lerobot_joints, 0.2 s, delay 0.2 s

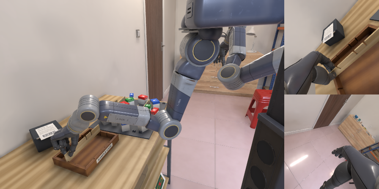R joints -54 64 46 97 -49 -97 -16, 533 -64 1058, 0 0 -100, 100 0 0, 96, tips 15 -12 123, 21 106 124, 4 106 125, -13 107 122, -28 104 102. L joints 90 23 17 89 13 -75 -44, 25 689 842, -14 11 -98, -39 -92 -5, 0, tips 15 -40 124, 23 -54 126, 7 -54 125, -10 -43 56, -22 -42 51. Torso joints 581. Base. Camera -450 377 1259, 93 4 -37, 2 -100 -5
{"right_j1.pos": -54.3, "right_j2.pos": 64.2, "right_j3.pos": 46.3, "right_j4.pos": 97.0, "right_j5.pos": -48.9, "right_j6.pos": -96.8, "right_j7.pos": -15.5, "right_grip.pos": 100, "right_thumb_x.pos": 14.9, "right_thumb_y.pos": -12.0, "right_thumb_z.pos": 123.1, "right_index_x.pos": 21.1, "right_index_y.pos": 105.6, "right_index_z.pos": 124.2, "right_middle_x.pos": 3.9, "right_middle_y.pos": 106.3, "right_middle_z.pos": 125.3, "right_ring_x.pos": -12.6, "right_ring_y.pos": 106.7, "right_ring_z.pos": 121.6, "right_little_x.pos": -28.2, "right_little_y.pos": 104.3, "right_little_z.pos": 102.2, "left_j1.pos": 90.4, "left_j2.pos": 22.7, "left_j3.pos": 17.3, "left_j4.pos": 89.4, "left_j5.pos": 13.0, "left_j6.pos": -75.0, "left_j7.pos": -44.0, "left_grip.pos": 0, "left_thumb_x.pos": 15.2, "left_thumb_y.pos": -40.3, "left_thumb_z.pos": 124.0, "left_index_x.pos": 23.3, "left_index_y.pos": -53.9, "left_index_z.pos": 125.5, "left_middle_x.pos": 6.8, "left_middle_y.pos": -53.7, "left_middle_z.pos": 124.8, "left_ring_x.pos": -10.4, "left_ring_y.pos": -42.7, "left_ring_z.pos": 56.0, "left_little_x.pos": -22.0, "left_little_y.pos": -41.6, "left_little_z.pos": 50.6, "t1.pos": 580.6, "forward.pos": 0.0, "left.pos": 0.0, "turn_left.pos": 0.0}

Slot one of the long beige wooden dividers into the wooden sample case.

{"right_j1.pos": -54.3, "right_j2.pos": 64.2, "right_j3.pos": 46.3, "right_j4.pos": 97.0, "right_j5.pos": -48.9, "right_j6.pos": -96.8, "right_j7.pos": -15.5, "right_grip.pos": 100, "right_thumb_x.pos": 14.9, "right_thumb_y.pos": -12.0, "right_thumb_z.pos": 123.1, "right_index_x.pos": 21.1, "right_index_y.pos": 105.6, "right_index_z.pos": 124.2, "right_middle_x.pos": 3.9, "right_middle_y.pos": 106.3, "right_middle_z.pos": 125.3, "right_ring_x.pos": -12.6, "right_ring_y.pos": 106.7, "right_ring_z.pos": 121.6, "right_little_x.pos": -28.2, "right_little_y.pos": 104.3, "right_little_z.pos": 102.2, "left_j1.pos": 90.1, "left_j2.pos": 22.0, "left_j3.pos": 17.3, "left_j4.pos": 89.5, "left_j5.pos": 13.0, "left_j6.pos": -73.9, "left_j7.pos": -44.1, "left_grip.pos": 0, "left_thumb_x.pos": 16.4, "left_thumb_y.pos": -50.8, "left_thumb_z.pos": 120.3, "left_index_x.pos": 22.8, "left_index_y.pos": -48.7, "left_index_z.pos": 123.1, "left_middle_x.pos": 6.0, "left_middle_y.pos": -48.8, "left_middle_z.pos": 122.6, "left_ring_x.pos": -10.6, "left_ring_y.pos": -42.9, "left_ring_z.pos": 55.8, "left_little_x.pos": -21.6, "left_little_y.pos": -41.6, "left_little_z.pos": 50.5, "t1.pos": 580.6, "forward.pos": 0.0, "left.pos": -0.2, "turn_left.pos": 0.0}
